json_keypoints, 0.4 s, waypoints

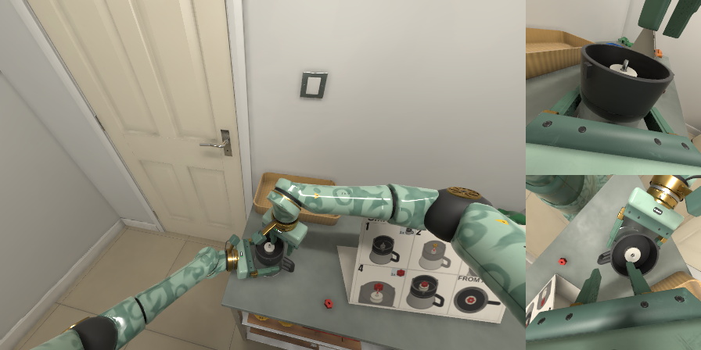R 405 -36 162, 1 0 -100, 57 82 0, 46. L 431 -7 51, 27 -94 -20, -96 -28 1, 94. Base. Head 3 40. Camera 125 4 669, 76 4 -64, 5 -100 0
{"right": {"points": [404.8, -35.8, 281.9, 386.4, -63.6, 161.9, 424.4, -9.2, 161.9]}, "left": {"points": [398.6, 105.9, 74.5, 376.7, -23.0, 51.4, 486.1, 9.0, 50.4]}, "base": [0.0, 0.0, 0.000], "head": [0.054, 0.699]}

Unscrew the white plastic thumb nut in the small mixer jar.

{"right": {"points": [427.3, -0.1, 249.2, 395.5, -5.5, 129.0, 461.2, 4.2, 129.5]}, "left": {"points": [398.5, 106.2, 74.7, 381.4, -21.4, 51.4, 481.3, 7.8, 50.9]}, "base": [0.1, 0.2, 0.000], "head": [0.056, 0.699]}
